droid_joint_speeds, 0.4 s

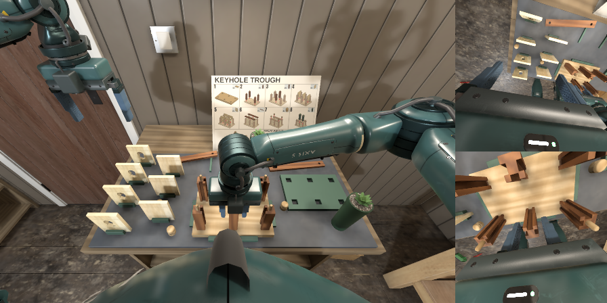R joints 85 19 -100 114 -99 81 -84, 333 -15 113, 0 0 -100, 1 -100 0, 42. L joints 106 54 -91 93 -79 102 -140, 475 295 310, -1 0 -100, 0 -100 0, 110. Torso joints 444. Base. Head 0 45. Camera 111 0 554, 71 0 -71, 0 -100 0

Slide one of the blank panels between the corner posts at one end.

[0.10, 0.04, 0.09, 0.06, 0.13, 0.08, 0.00, 0.61, -0.06, -0.02, -0.03, 0.11, -0.03, -0.08, 0.43, 0.36, 0.000, 0.000, 0.000, 0.000, 0.00, 0.00]
